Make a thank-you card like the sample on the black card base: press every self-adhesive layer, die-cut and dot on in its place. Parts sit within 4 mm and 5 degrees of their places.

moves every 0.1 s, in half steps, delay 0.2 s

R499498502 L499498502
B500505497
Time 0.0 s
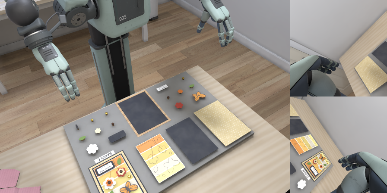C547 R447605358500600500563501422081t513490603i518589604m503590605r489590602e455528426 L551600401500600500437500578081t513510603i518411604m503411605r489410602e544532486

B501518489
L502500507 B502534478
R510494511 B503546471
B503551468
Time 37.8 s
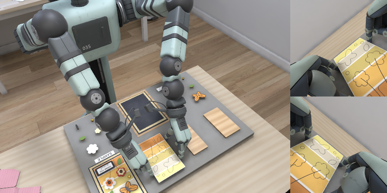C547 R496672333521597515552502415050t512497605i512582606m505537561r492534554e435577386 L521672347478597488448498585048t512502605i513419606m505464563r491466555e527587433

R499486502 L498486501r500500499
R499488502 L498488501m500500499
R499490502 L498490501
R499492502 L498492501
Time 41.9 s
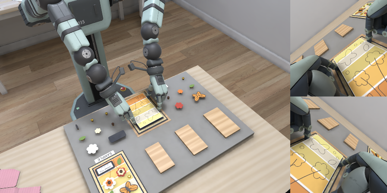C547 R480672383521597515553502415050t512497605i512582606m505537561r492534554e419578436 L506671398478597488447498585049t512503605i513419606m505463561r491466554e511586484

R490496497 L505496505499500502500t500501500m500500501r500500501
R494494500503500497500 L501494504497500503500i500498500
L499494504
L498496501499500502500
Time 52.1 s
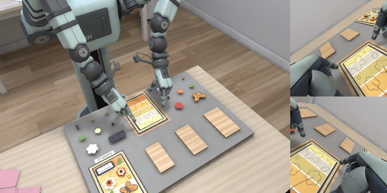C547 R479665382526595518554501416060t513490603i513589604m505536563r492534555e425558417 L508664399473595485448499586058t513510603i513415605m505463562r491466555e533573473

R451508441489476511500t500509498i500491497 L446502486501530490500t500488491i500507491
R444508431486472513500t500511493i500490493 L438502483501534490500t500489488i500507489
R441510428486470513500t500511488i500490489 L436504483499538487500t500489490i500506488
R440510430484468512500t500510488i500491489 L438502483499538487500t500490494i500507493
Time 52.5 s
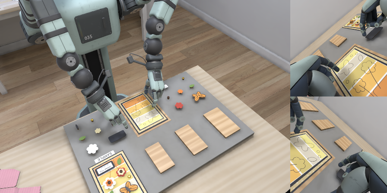C547 R469666370516598514567500426044t513500602i513577602m505536563r492534555e420560409 L498665396477597490467501594037t513495597i513427599m505463562r491466555e529572468

R440510430484468512500t500504497i500499499 L438502485499538487500t501490497i501509496
R443508433486470513500t500502499i500498499m500500498r500500498 L438504485499538489500t501491499i501510499
R450506439486474513500t500501498i500499498m499500500r500500501 L436504485499538489500t501490500i501511500
R462506455489480510500t500502497i500497496m500500501r500500501 L438502485501538488500t500496500i500501500
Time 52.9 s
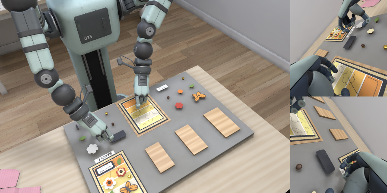C547 R457669355505600506582500443032t513509594i513571595m505537562r492534555e413565399 L485666392484599496494504600020t514483591i514437592m505463562r491466555e523572461

R476504473492488506500i500500499m500500501r500500501 L438502485501538488500t500502499i500500499m500500499r500500499
R487500488497494503500t500503499i500498499m500500499r500500499 L438502485499538487500t499506500i500502500m500500501r500500501
Rt500499500i500499500m500500499r500500499 L438502485499536489500t500502500i501505500
Rt500502499i500499499 L442504486499536489500t500497500m500500501r500500501
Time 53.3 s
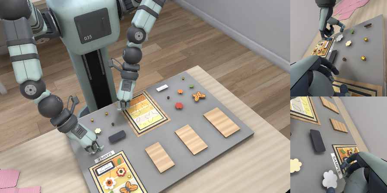C547 R451670347499600501588501452029t513511591i513568592m505537562r492534556e410567396 L472667388492600499523502597016t514481590i514441591m505463562r491466555e515573454

R501498502t500500499m500500501r500500501 L447504488501534490500i501503500e470514473
L459502491500526492500t501496500i500502500
L472500495499516496500t501497500
Lt500500499i500501500
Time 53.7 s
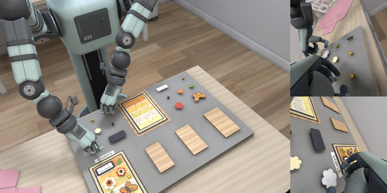C547 R451670347499600501588501452027t513512590i513567591m505536562r492534556e410568396 L462668385500600501545499589011t514478590i515445591m505464563r491466556e508574449

L497498503500502500500t500499499i500503499m500500498r500500498
Lt500499500i499500500m500500499r501500500
Lt500499500i500501499
Lt500498500i500501500m500500499r500500499
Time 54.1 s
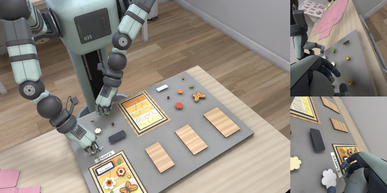C547 R451670347499600501588501452027t513512590i513567591m505536563r492534556e410568396 L460668385500600501548499588009t514476590i515447591m505464561r492466555e507575448

Lt500499500i500499500m500500501r499500500
Li500499501
L503500503r500500501
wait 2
L499498502
hold
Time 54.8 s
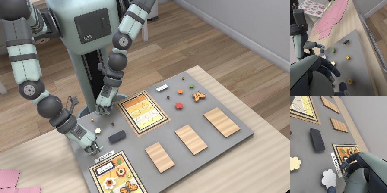C547 R451670347499600501588501452027t513512590i513567591m505536563r492534556e410568396 L460668385500600501548499588008t514475590i515446592m505464562r492466556e507575448

L497504503
L495518505
L493526504
L495522503
L498514501t500497501i500504500
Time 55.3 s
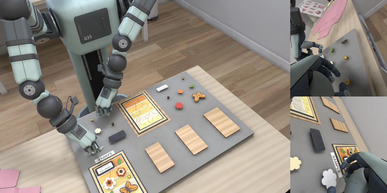C547 R451670347499600501588501452027t513512590i513567591m505536563r492534556e410568396 L459671385500600501548499588008t514475590i515446592m505464562r492466556e506577447

L499510504t500496501i500505500
Lt500496500i500505500
Lt500502500i501505500
Li501505500
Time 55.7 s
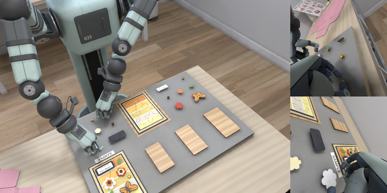C547 R451670347499600501588501452027t513512590i513567591m505536563r492534556e410567396 L459673385500600501548499588003t514472591i515450592m505464562r492466556e506578446

Li501505500
Lt500500499i500501499
Lt500496499i500502498m500500499r500500499
Lm500500498r500500498
Lm500500497r500500497
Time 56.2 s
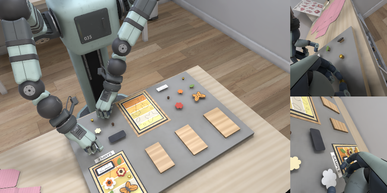C547 R451670347499600501588501452027t513512590i513567591m505536563r492534556e410568396 L459674385500600501548499588003t514474590i516455592m505464562r492466556e506578445

Lm500500497
Lr500500498
L501498502m500500498r500499498
L501494502
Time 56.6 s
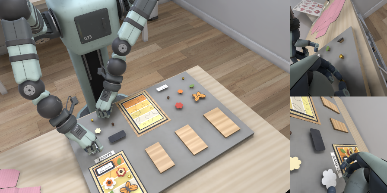C547 R451670347499600501588501452027t513512590i513567591m505536563r492534556e410568396 L459673385500600501548499588001t514473590i516455591m505464559r492466552e506578446

L504484501
L509470498
L527468491
L553480481
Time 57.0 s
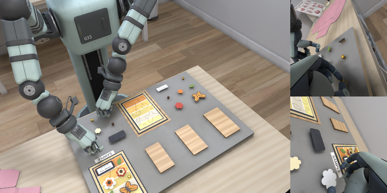C547 R451670347499600501588501452027t513512590i513567591m505536563r492534556e410568396 L459670385500600501548499588001t514473590i516455591m505464558r492465551e506576447

L574494472
L590502466
L597504464
L594504465
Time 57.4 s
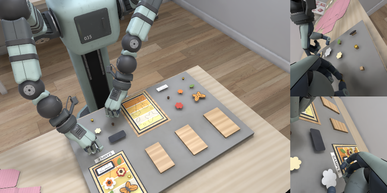C547 R451670347499600501588501452027t513512590i513567591m505536563r492534556e410568396 L473668379500600501548499588001t514473590i516455591m505464558r492465551e513577450

L578502471499498498500
L557502480
L532500490
R499498502 L513500497
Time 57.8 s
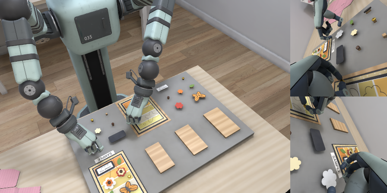C547 R451670347499600501588501452027t513512590i513567591m505536563r492534556e410567396 L490669373501600501547499588001t514473590i516455591m505464558r492465551e518581450

hold
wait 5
L497498503
hold
L499498502
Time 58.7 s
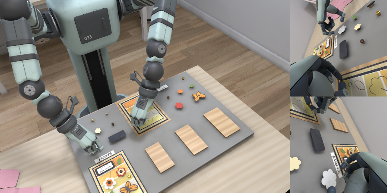C547 R451670347499600501588501452027t513512590i513567591m505536563r492534556e410567396 L492670372501600501547499588001t514473590i516455591m505464558r492465551e518582450

hold
R499500502 L499500502
R501508502 L499510504
R501516504 L498518506499502502500
R501520504 L499522504
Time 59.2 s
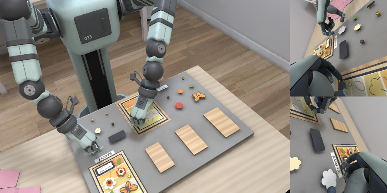C547 R451670347499600501588501452027t513512590i513567591m505536563r492534556e410568396 L492670372501600500547499588001t514473590i516455591m505464558r492465551e518582450

R499518502t500501500i500499500 L501518502500500500500
R499512502t501504500i501495500 L499514504
R499506504 L499508504
Rt501504500i501495500 L499504502
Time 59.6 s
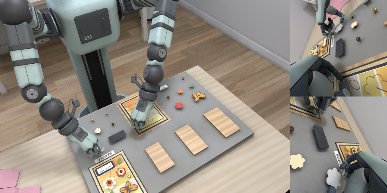C547 R451674347499600501588501452027t513512590i513567591m505536563r492534556e411570394 L492674372500600501547499588001t514473590i516455591m505464558r492465551e519584449

Rt499498500i500495500 L501504502
Ri500495500
Rt500499500i500499500r500500499 L499506502i500502500
R499500502t500502500i500499499m500500498r500500498 L501506504t500499500i500501500
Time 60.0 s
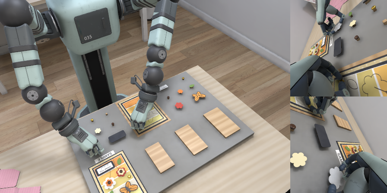C547 R451674348500600501588501452022t513514590i514561591m505536563r492534556e411571394 L491675373500600500547499588001t514473590i516455591m505464558r492465551e519585449

Ri500499499m500500497r500500497 Lt500500501i500499500
Rt500502500 L503504505t500501501
Rt500502500i500498500m500500497r500500498 Lt500502501i500499500
Rr500501498 L502502507t500502500i500498500
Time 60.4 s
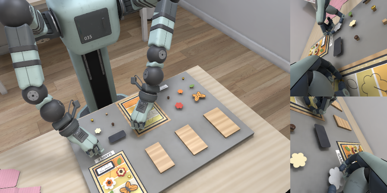C547 R451675348499600501588501452021t513515590i514561591m505537560r492534554e411571394 L491675373500600500547499588002t514473590i516454591m505464558r492465551e519585449

Ri500497500m500500498 Lt500505500i499496500
R501496502 L501500504t500506500i499496500
R501490502 L501498502i499496501
R503476505 L501494502t500504501
